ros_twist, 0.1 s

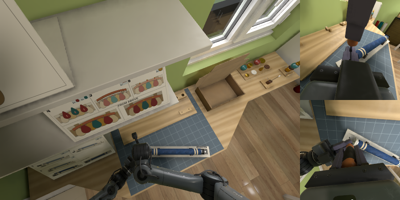R 212 40 169, 0 0 -100, 61 -79 0, 33. L 210 42 99, 72 -66 -21, -67 -74 -1, 6. Base. Head 0 69. Camera 216 0 989, 36 0 -93, 0 -100 0

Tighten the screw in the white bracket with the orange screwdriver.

right_twist: {linear: {x: 0.000, y: 0.000, z: 0.000}, angular: {x: 0.00, y: 0.00, z: 0.00}}
right_gripper: {position: 0.044}
left_twist: {linear: {x: 0.000, y: 0.000, z: 0.000}, angular: {x: 0.00, y: 0.00, z: 0.00}}
left_gripper: {position: 0.007}
cmd_vel: {linear: {x: 0.000, y: 0.000}, angular: {z: 0.00}}
head: {pan: 0.00, tilt: 0.00}
